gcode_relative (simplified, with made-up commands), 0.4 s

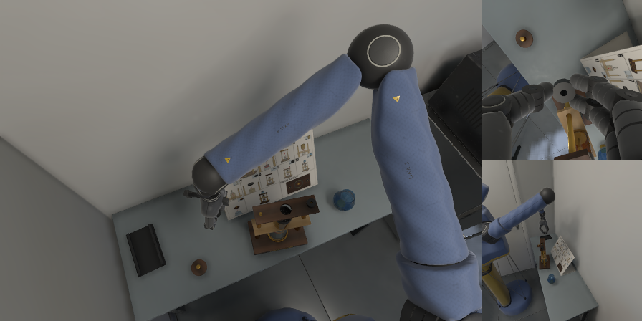R 641 -12 341, 0 1 -100, 67 -74 0, 19, tips 0 -21 176, 15 20 178, -15 21 178. Base. Camera 322 87 1342, 39 -25 -89, -56 -83 -1

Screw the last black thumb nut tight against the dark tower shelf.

G91 G1 X-41.7 Y-52.3 Z33.7 A0.5 B0.1 C16.5 S4.5
M100 (thumb) 0.0 -1.0 0.2
